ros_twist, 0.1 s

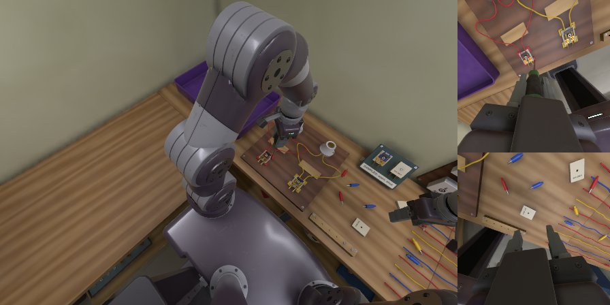R 422 -250 172, 1 -1 -100, 59 -81 1, 52. L 360 177 194, -1 0 -100, -61 -79 0, 30. Base. Camera -12 46 749, 34 34 -88, 71 -70 0

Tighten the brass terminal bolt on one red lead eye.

right_twist: {linear: {x: 0.000, y: 0.000, z: 0.000}, angular: {x: 0.00, y: 0.00, z: 0.00}}
right_gripper: {position: 0.052}
left_twist: {linear: {x: -0.003, y: -0.014, z: -0.001}, angular: {x: -0.02, y: -0.03, z: 1.47}}
left_gripper: {position: 0.021}
cmd_vel: {linear: {x: 0.000, y: 0.000}, angular: {z: 0.00}}
